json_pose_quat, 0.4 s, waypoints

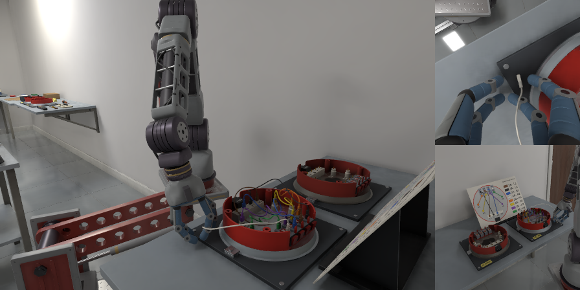R 192 -441 19, 19 -13 -97, 98 -3 20, 40, tips 18 -13 146, 18 43 147, -18 8 147, -18 -13 147. Base. Camera 23 -1037 414, 34 90 -27, 93 -36 -2
{"arm": {"position": [0.192, -0.441, 0.019], "rotation": [0.114, 0.718, 0.686, 0.025], "gripper": 0.040, "thumb": [0.018, -0.013, 0.146], "index": [0.018, 0.043, 0.147], "middle": [-0.018, 0.008, 0.147], "ring": [-0.018, -0.013, 0.147]}, "base": [0.000, 0.000, 0.000]}

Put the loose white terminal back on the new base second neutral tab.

{"arm": {"position": [0.193, -0.443, 0.019], "rotation": [0.114, 0.718, 0.686, 0.026], "index": [0.018, 0.042, 0.147]}}
